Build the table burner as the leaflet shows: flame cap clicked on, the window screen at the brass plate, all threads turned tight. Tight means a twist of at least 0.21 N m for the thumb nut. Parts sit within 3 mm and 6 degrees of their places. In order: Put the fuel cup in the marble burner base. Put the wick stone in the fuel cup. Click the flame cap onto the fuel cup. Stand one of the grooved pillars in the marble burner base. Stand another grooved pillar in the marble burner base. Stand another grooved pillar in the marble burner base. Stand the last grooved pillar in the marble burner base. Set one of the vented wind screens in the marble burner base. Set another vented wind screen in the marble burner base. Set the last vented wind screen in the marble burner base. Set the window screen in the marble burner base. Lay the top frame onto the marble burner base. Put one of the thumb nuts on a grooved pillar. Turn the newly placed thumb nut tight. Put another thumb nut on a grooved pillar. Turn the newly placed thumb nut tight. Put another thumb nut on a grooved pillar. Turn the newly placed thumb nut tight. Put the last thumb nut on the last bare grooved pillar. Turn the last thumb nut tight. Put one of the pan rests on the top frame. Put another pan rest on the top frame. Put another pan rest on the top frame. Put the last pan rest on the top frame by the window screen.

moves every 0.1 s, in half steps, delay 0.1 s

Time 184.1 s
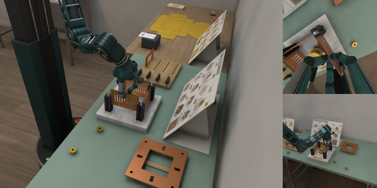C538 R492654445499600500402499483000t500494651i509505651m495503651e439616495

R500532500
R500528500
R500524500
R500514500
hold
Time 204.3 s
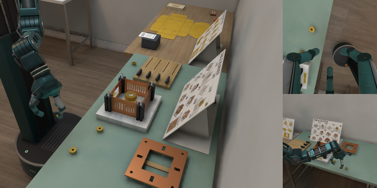C538 R426654415500600500419500559064t500460653i534520653m465520653e393605488

B537500500
B545500500
B552500500
B558500500
B564500499
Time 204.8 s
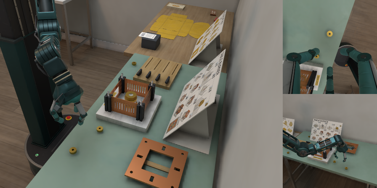C538 R449654408500600500419500559064t500460653i534520653m465520653e413605482

B567500499
B569500500
B570500500
B569500500
B567500499
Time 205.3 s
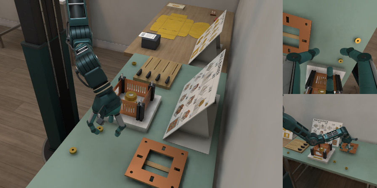C538 R483654395500600501419500559064t500460653i534520653m465520653e447605470

B564500500
B560500500
B553500500
B546500499
B538500500
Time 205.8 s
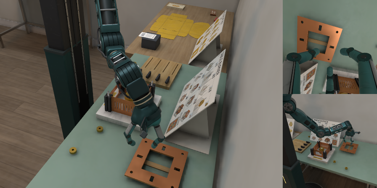C538 R514655385500600501419499559064t500460653i534520653m465520653e478605458

B529500500
B520500500
B510500500
hold
hold
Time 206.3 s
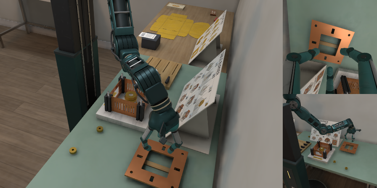C538 R525655381500600501419499559064t500460653i534520653m465520653e491605454

hold
hold
hold
R503506499
R502530501
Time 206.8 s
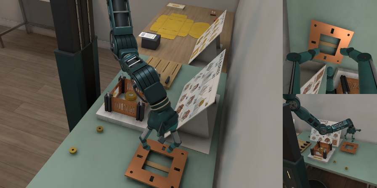C538 R524654381500600500419500559064t500460653i534520653m465520653e491605454

R501558503
R501578503
R502584501
R502570501
R502548501
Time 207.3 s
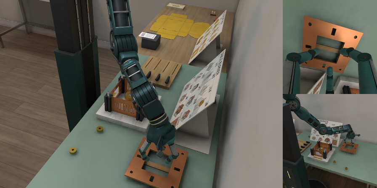C538 R524672381500600501419499559064t500460653i534520653m465520653e491605454

R500522500
R500506500
hold
hold
R499508502
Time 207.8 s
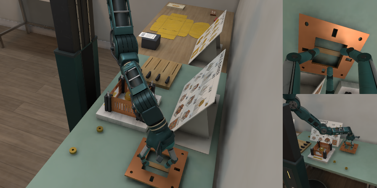C538 R524676381500600501419500559064t500460653i534520653m465520653e491605453

R497518501
R497526501
R500528500
R500526500
R500520500t500498500i502501500m498501500
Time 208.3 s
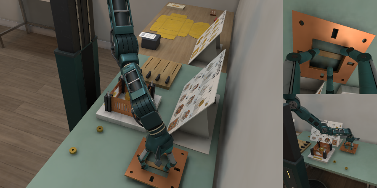C538 R524682381500600501419500559064t500460653i534520653m465520653e492603452

R499512502t500492500i507504500m494504500
Rt500487500i512507500m488507500
Rt500488500i515509500m485508500
R500502500t500491500i517510500m483510500
Rt500489499i519511499m482510499
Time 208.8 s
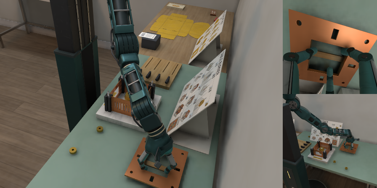C538 R524684381500600500419500559070t500454653i536521652m463521652e492602451

Rt500488500i521512499m481511499
Rt500487500i523513499m479512499
Rt500485500i525514499m478513499
Rt500484500i526515498m476514498
Rt500483500i528516498m475515498
Rt500481500i530517498m473515498
Rt500480499i532518497m472516497
